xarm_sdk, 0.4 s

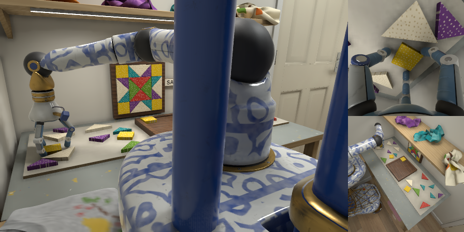R 542 293 27, 1 0 -100, -3 100 0, 73, tips 0 -45 146, 39 22 147, -38 22 147. Base. Camera -238 275 339, 84 -45 -29, -47 -88 2
arm.set_servo_cartesian([542.2, 292.6, 26.5, -179.9, 0.3, -178.3])
arm.set_gripper_position(436)
arm.move_thumb(0.0, -44.6, 146.4)
arm.move_index(38.9, 22.2, 146.7)
arm.move_middle(-38.1, 22.1, 146.8)
base.move(0.0, 0.0, 0.0)

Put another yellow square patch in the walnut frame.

arm.set_servo_cartesian([542.3, 292.6, 26.7, -179.9, 0.3, -178.2])
arm.set_gripper_position(263)
arm.move_thumb(0.0, -31.7, 146.4)
arm.move_index(27.1, 15.7, 146.8)
arm.move_middle(-26.4, 15.7, 146.8)
